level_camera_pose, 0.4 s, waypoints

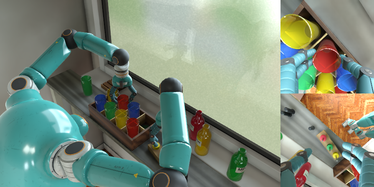R 90 741 656, 1 100 -2, -100 1 4, 69, tips 0 -44 146, 12 42 146, -12 43 146. L -91 819 987, -1 100 0, 100 1 -4, 48, tips 0 33 145, 12 -33 146, -12 -32 147. Base. Camera 1868, -1 62 78, 100 1 0
R522685414501600498400501504069t500500500i500500500m500500500 L477705497499600500600501496048t500500500i500500500m500500500 B500500500

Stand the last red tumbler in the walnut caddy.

R523685414501600498400501504070 L477702497499600500600501496067t500511500i500490500m500489500
